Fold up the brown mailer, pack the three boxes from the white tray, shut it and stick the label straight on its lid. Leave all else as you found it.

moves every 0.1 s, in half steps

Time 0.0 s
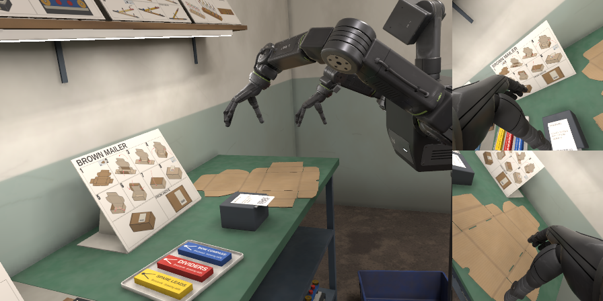C514 R574573637500600500401500510081t513490603i518589604m503590605r489590602l476588586e661558663 L508551551500600500599500490081t513510603i518411604m503410605r489410602l476412586e567502481

R502498498 L502498498
R502494498 L502494498
R502482498e498482500 L502482498e500484502
R502464498e498464500 L502464498e500466502
R502446496e498450502 L502446496e500452502
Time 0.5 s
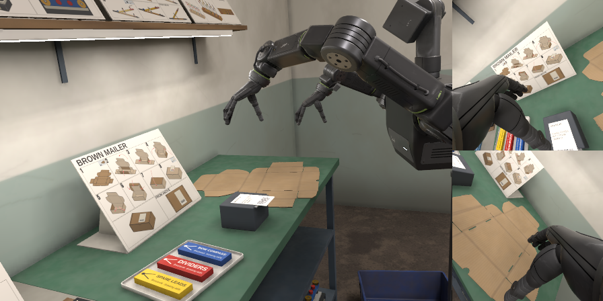C514 R574571637500600500401500510081t513490603i518589604m503590605r489590602l476588586e661556663 L508548551500600500599500490081t513510603i518411604m503410605r489410602l476412586e567500481

R502434496e494444502 L502436496e500448502
R502436496e494446502 L502438496e500448502
R502442498e496448502 L502444498e498448502
R502444498e498446500 L502444498e498446502
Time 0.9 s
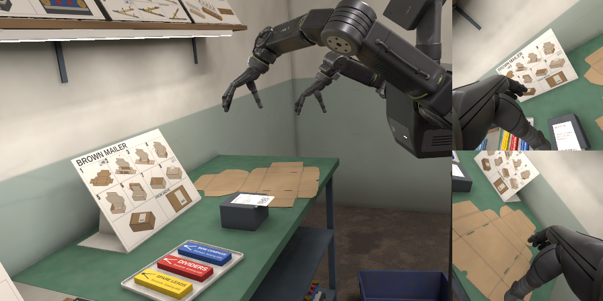C514 R574562637500600500401500510081t513490603i518589604m503590605r489590602l476588586e660547663 L508539551500600500599500490081t513510603i518411604m503410605r489410602l476412586e567491481

R502444498e500444500 L502442498e498444502
R502442498e500442500 L502442498e500444502
R502448498e502444500 L502448496e498446502
R502462498e504452498 L502464496e498454502
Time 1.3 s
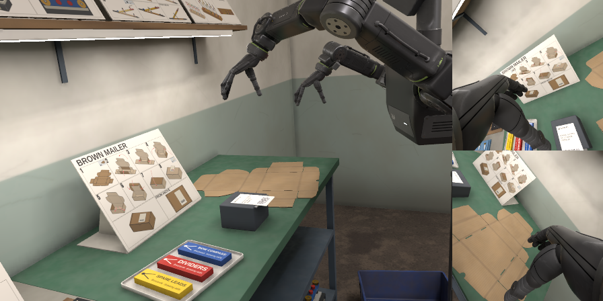C514 R574553637500600500401500510081t513490603i518589604m503590605r489590602l476588586e660538663 L508530551500600500599500490081t513510603i518411604m503410605r489410602l476412586e567482481

Le498472500
L502492498
hold
hold
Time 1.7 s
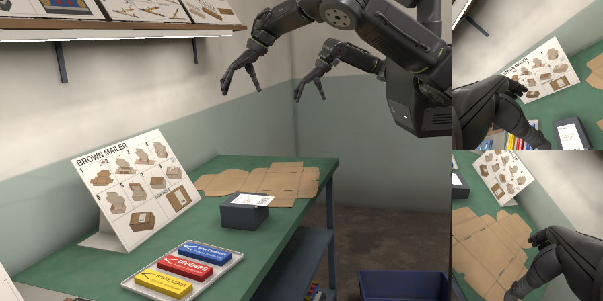C514 R574550637500600500401500510081t513490603i518589604m503590605r489590602l476588586e661535662 L508527551500600500599500490081t513510603i518411604m503410605r489410602l476412586e567478481

hold
L509508488
L515522477502502502500
L524544457502504504500
L533564440502506504500
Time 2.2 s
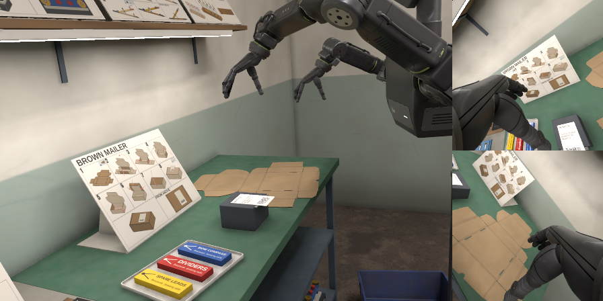C514 R574550637500600500401500510081t513490603i518589604m503590605r489590602l476588586e661535662 L509529550500600500599500489081t513510603i518411604m503410605r489410602l476412586e567478477

L542580426502508504500
L546588420502508504500e510516418
L548592418504508506500e512520418
L550594418504508506500
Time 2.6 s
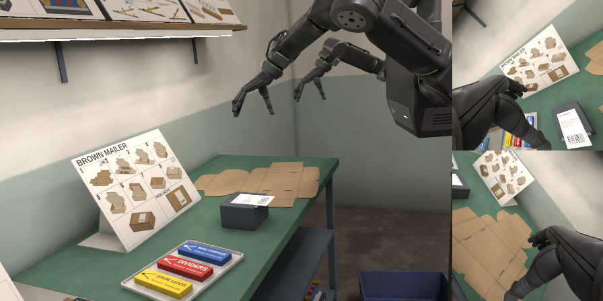C514 R574549637500600500401500510081t513490603i518589604m503590605r489590602l476588586e661535662 L516544537496600501599504485081t513510603i518411604m503410605r489410602l476412586e568481464

L550594416504508504500
L550596416502508504500e502564408
L548596416502508504500e501588402
L548596416502508504500e507606396
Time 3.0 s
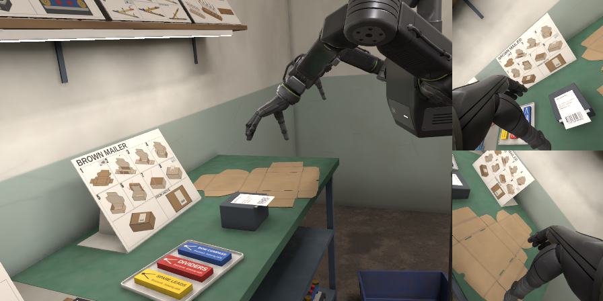C514 R574549637500600500401500510081t513490603i518589604m503590605r489590602l476588586e661534662 L523560523492600503598508480081t513510603i518411604m503410605r489410602l476412586e569490449

L548596416502508506500e519616395
L548596416504508506500e535622398
L548594416504506506500e551622402
L548594418504506506500e567616405
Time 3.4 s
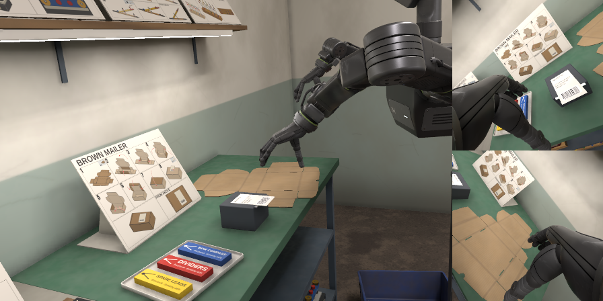C514 R574549637500600500401500510081t513490603i518589604m503590605r489590602l476588586e661535662 L530574512490599505597511476081t513510603i518411604m503410605r489410602l476412586e574509432

L548592420502506506500e576604418
L544586424502506506500e584592428
L537570438500506504500
L528552453
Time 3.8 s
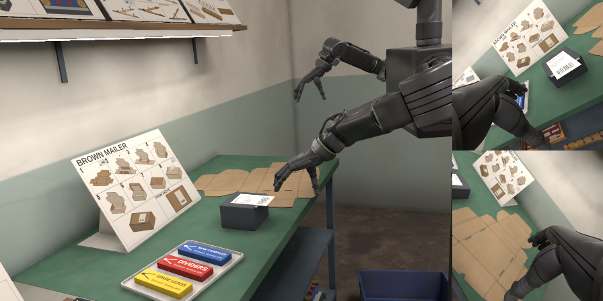C514 R574549637500600500401500510081t513490603i518589604m503590605r489590602l476588586e661535663 L537590498486599507595515473081t513510603i518411604m503410605r489410602l476412586e586525420

L517530473500502502500
L509514486
hold
hold
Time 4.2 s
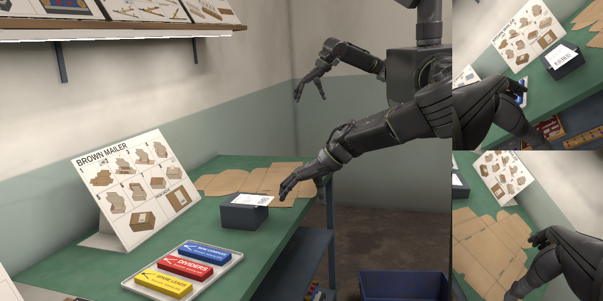C514 R574549637500600500401500510081t513490603i518589604m503590605r489590602l476588586e661535663 L539594495485599507595516472081t513510603i518411604m503410605r489410602l476412586e590528417

hold
hold
hold
hold
L502498498
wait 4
R500502498498500502500
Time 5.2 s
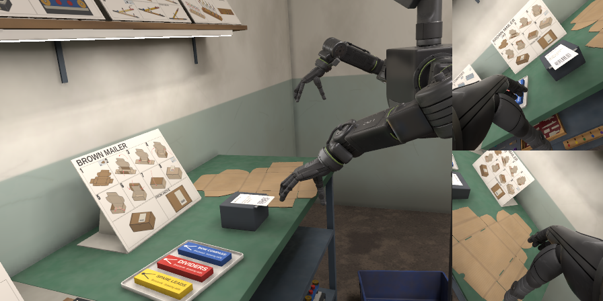C514 R574549637500600500401500510081t513490603i518589604m503590605r489590602l476588586e661535663 L539593494485599507595516472081t513510603i518411604m503410605r489410602l476412586e591528417

R496506498496500502500
R494510496494498502500e500514500
R492514494492498502500e496522500
R488516491490496504500e490524498
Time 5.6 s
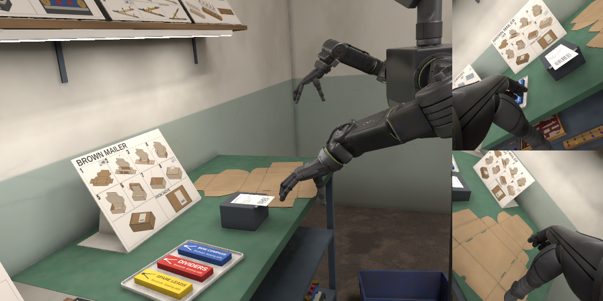C514 R573551636499600497400500509081t513490603i518589604m503590605r489590602l476588586e661536662 L539593494485599507595516472081t513510603i518411604m503410605r489410602l476412586e591527417

R482520489486496505500e492530498
R479524485484494507500e492534498
R475528479482494507500e486540497
R471530473480492507500e482546497
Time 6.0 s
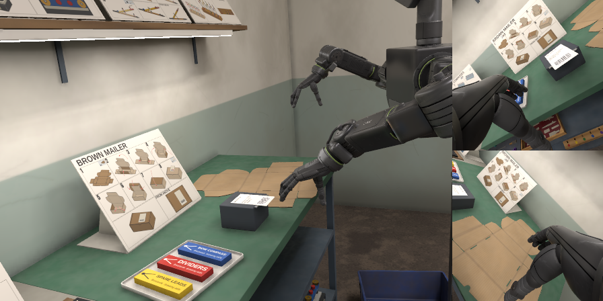C514 R570555634497599488400497507081t513490603i518589604m503590605r489590602l476588586e659541662 L539594494485599507595516472081t513510603i518411604m503410605r489410602l476412586e591527417

R466532464478490509500e474550495
R460534456475486511500e468552492
R455534446475484511500e464554494
R451534438475482511500e452554492
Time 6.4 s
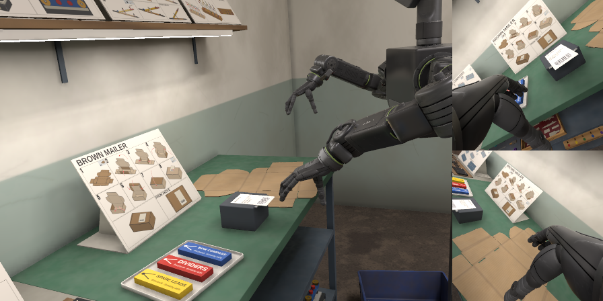C514 R564560628494597477400494501081t513490603i518589604m503590605r489590602l476588586e654549661 L539593494485599507595516472081t513510603i518411604m503410605r489410602l476412586e590527417

R448532425475480511500e444554491
R444530413475476513500e436552489
R445526401477472513500e428548489
R445522391479470513500e421544486
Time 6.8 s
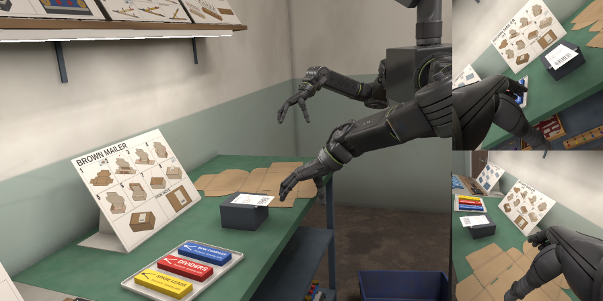C514 R555565616492593463401488491081t513490603i518589604m503590605r489590602l476588586e644557660 L539593494485599507595516472081t513510603i518411604m503410605r489410602l476412586e590527417

R448518383481468513500e415536486
R450514375483466513500e407526484
R456512372487464515500e405516483
R464512370493462514500e403504483
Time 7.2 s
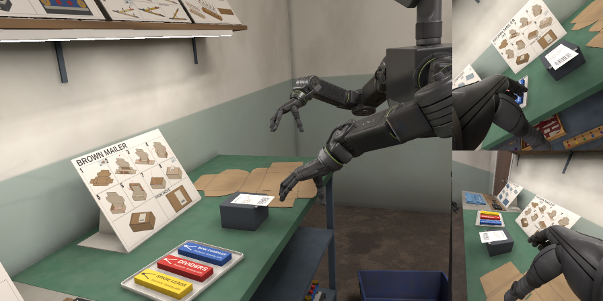C514 R545568594494588452406479472081t513490603i518589604m503590605r489590602l476588586e629562658 L539593494485599507595516472081t513510603i518411604m503410605r489410602l476412586e591527417

R474514371497462514500e403490485
R482516377503462514500e405478485
R487520385507464512500e407466486
R495524398511464513500e411456486
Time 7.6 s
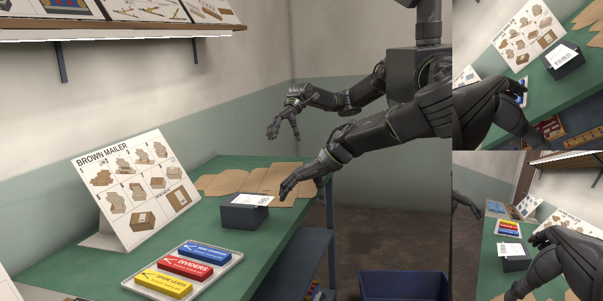C514 R541571574499588453416473453081t513490603i518589604m503590605r489590602l476588586e613559655 L539594494485599507595516472081t513510603i518411604m503410605r489410602l476412586e591527417

R498528412516466511500e417448486
R501534428518468511500e425444486
R503538446521472511500e432436489
R504540464523476511500e442434489
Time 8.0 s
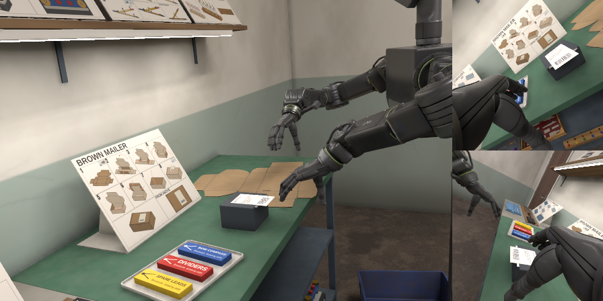C514 R540576562501592460426474438081t513490603i518589604m503590605r489590602l476588586e601551653 L539594494485599507595516472081t513510603i518411604m503410605r489410602l476412586e591527417

R501540480525478511500e448428490
R500540496526482509500e456426490
R498538508526484509500e464432490
R495536518526488509500e470432491
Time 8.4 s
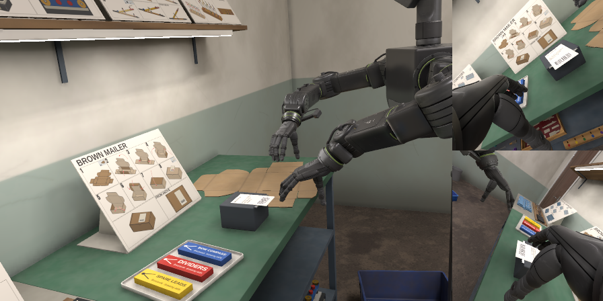C514 R540583559500596473436479426081t513490603i518589604m503590605r489590602l476588586e593539652 L539594494485599507595516472081t513510603i518411604m503410605r489410602l476412586e591527417

R493532526526490509500e476440491
R493528530524492507500e482444493
R492522532520494507500e488450495
R494518532518496505500e490458496
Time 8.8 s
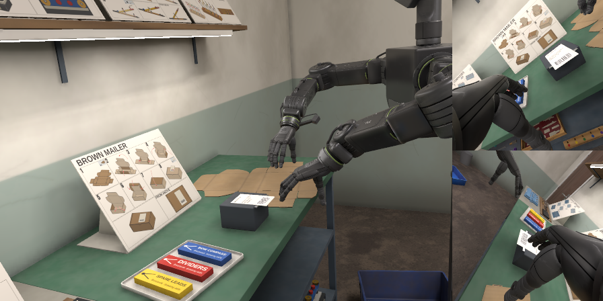C514 R539589564496599488442488420081t513490603i518589604m503590605r489590602l476588586e590530651 L539593494485599507595516472081t513510603i518411604m503410605r489410602l476412586e591527417

R495514528514498505500e494464496
R497510522512498503500e496474498
R497506516e494482494
R500502508
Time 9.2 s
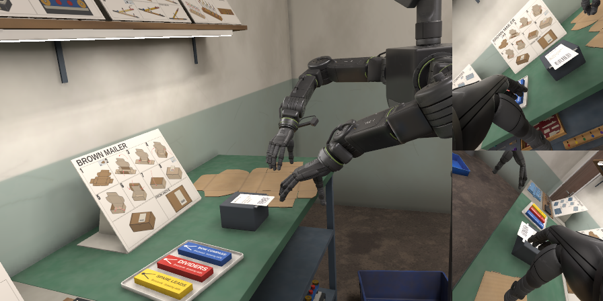C514 R538591568494600494443492418081t513490603i518589604m503590605r489590602l476588586e589525650 L539594494485599507595516472081t513510603i518411604m503410605r489410602l476412586e591527417

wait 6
R504498500
hold
hold
hold
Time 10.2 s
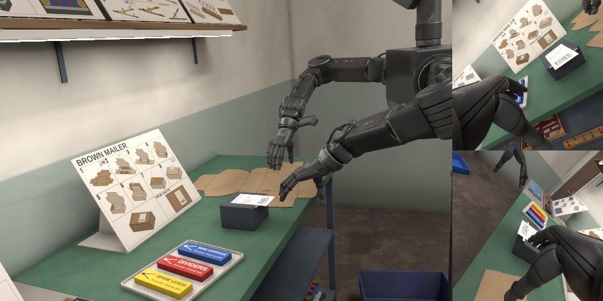C514 R538591568494600495443493418081t513490603i518589604m503590605r489590602l476588586e589525650 L539594494485599507595516472081t513510603i518411604m503410605r489410602l476412586e591528417

hold
Li499500500m500511500r500504501
Li497500500m500533492r500524499l501513505
Li496500500m501548473r501551481l504539502
Li496500500m502540461r502551460l506554481
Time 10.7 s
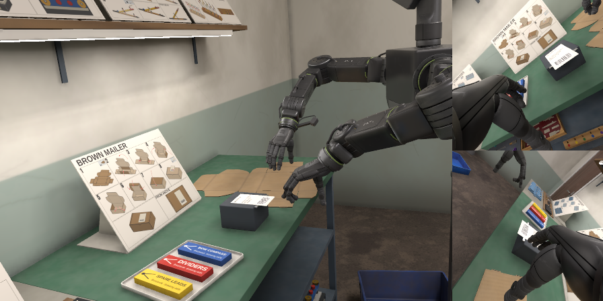C514 R538591568494600495443493418081t513490603i518589604m503590605r489590602l476588586e589524650 L539594494485599507595516472067t513510603i515411604m504452590r489449595l478438591e591528417

Lm502521466r503530456l504541462
Lm501506481r502508470l503517464
Ll501501480
Ll500499494
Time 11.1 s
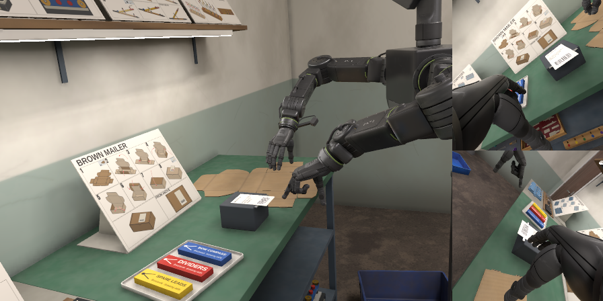C514 R538591568494600495443493418081t513490603i518589604m503590605r489590602l476588586e589524650 L539594494485599507595516472060t513511603i513412604m505464563r492466556l482467552e591528417

hold
Ri499500500m500489500r500496501 Ll500500498
Ri497500500m500467492r500476499l501487505
Ri496500500m501452473r501449481l504461502
Ri496500500m502460461r502450459l506446481
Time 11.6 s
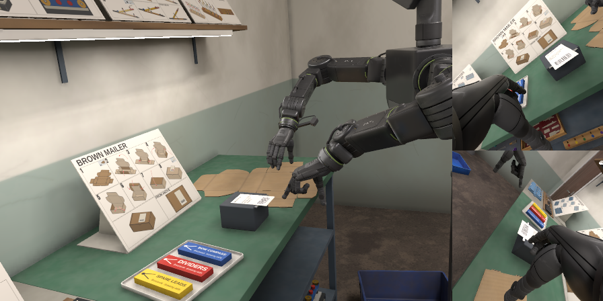C514 R538591568494600495443493418071t513490603i515589604m503558597r489564601l477573591e589524650 L539594494485599507595516472060t513511603i513412604m505464563r492466556l482467550e591528417

Rm502479466r503470456l505459462
Rm501494481l503483463
hold
Rr500500496l500500496
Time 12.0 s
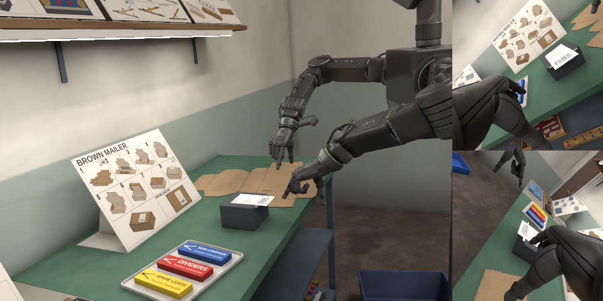C514 R538591568494600495443493418060t513489603i513588604m505537563r492534557l482533552e589524650 L539594494485599507595516472060t513511603i513412604m505464563r492466556l482467550e591528417

Rl500500498 B501499498
Rr500500499 B503495489
B506488474
B509481459
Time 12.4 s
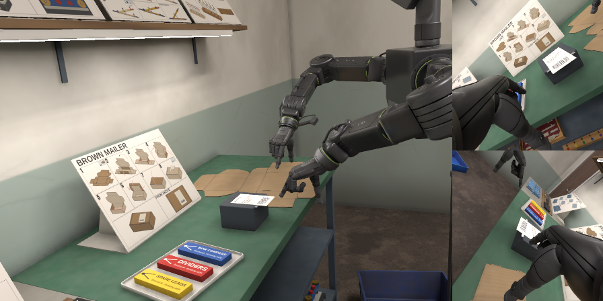C514 R538591574494600496440493420060t513489603i513588604m505536563r492534555l482533550e593524655 L537594500486599509593516468060t513511603i513412604m505464563r492466556l482467550e585528422

B511475447
B513471438
R504498502 B514468432
B515467429
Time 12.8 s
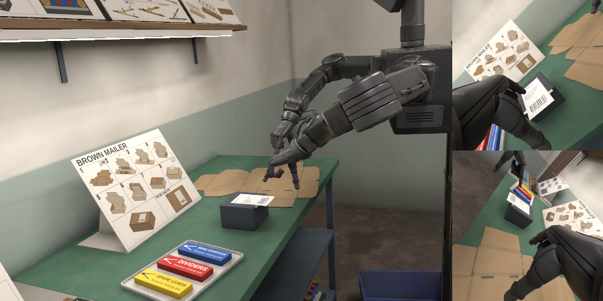C514 R543592607494600496427493432060t513489603i513588604m505536563r492534555l482533550e611525676 L528594535488599510586516452060t513511603i513412604m505464563r492466556l482467550e562528448

B514467430
B513470435
B512474443
B510479455
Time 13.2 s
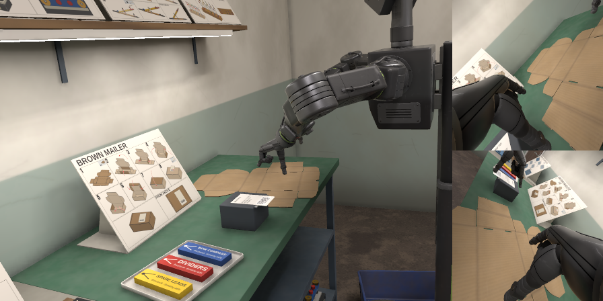C514 R555591641493600497415492448060t513489603i513588604m505536563r492534555l482533550e636524694 L527593572490599512575516436060t513511603i513412604m505464563r492466556l482467550e543528480

B507485469
B504492484
hold
hold
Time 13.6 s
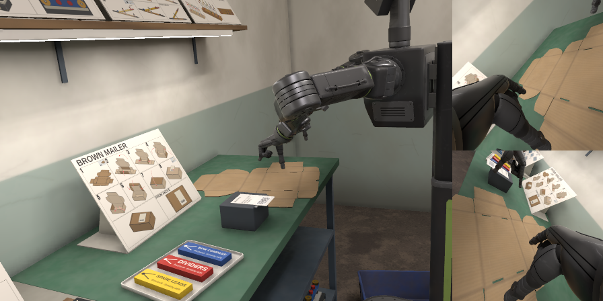C514 R560591651493600498412492453060t513489603i513588604m505536563r492534555l482533550e644524699 L528593584490599513571516432060t513511603i513412604m505464563r492466556l482467550e538528491

hold
hold
hold
hold
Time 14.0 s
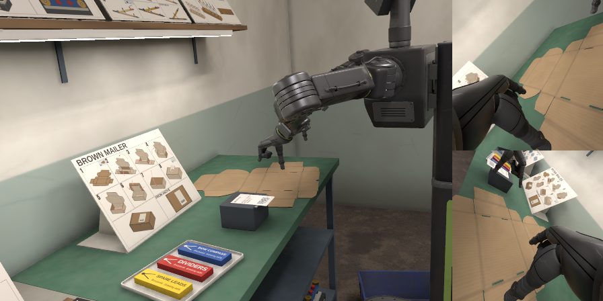C514 R560591650493600498412493453060t513489603i513588604m505536563r492534555l482533550e643524699 L528594583490599513571516432060t513511603i513412604m505464563r492466556l482467550e538528491

hold
hold
R498512494t500503501i500497501 L506508496t500497501i500503501
R494528490500502498500t500505501i500495501 L512520493502498500500t500492501i500508498
